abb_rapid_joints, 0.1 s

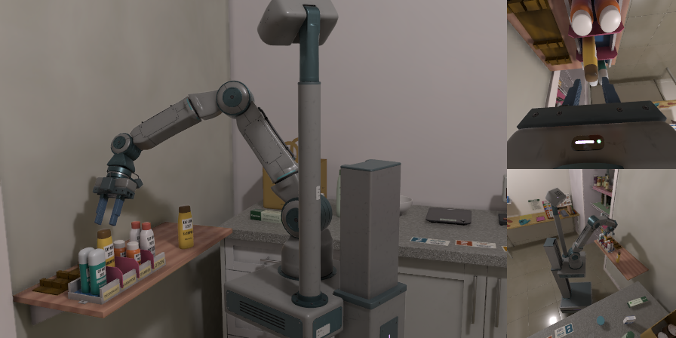R joints -13 30 27 92 22 56 -88, 460 392 1113, -22 48 -85, -92 -40 2, 39. Torso joints 572. Base. Camera -866 1088 1501, 71 -68 -17, -69 -72 -2
MoveAbsJ [-13.0,29.7,27.1,92.0,21.9,56.4,-88.5], vmax, fine, tool0;
g_MoveTo 38.9;
Set_torso [572.0];
Set_base [0.0,0.0,0.0];

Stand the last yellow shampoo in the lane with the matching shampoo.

MoveAbsJ [-12.4,26.6,25.1,91.9,21.3,58.9,-83.2], vmax, fine, tool0;
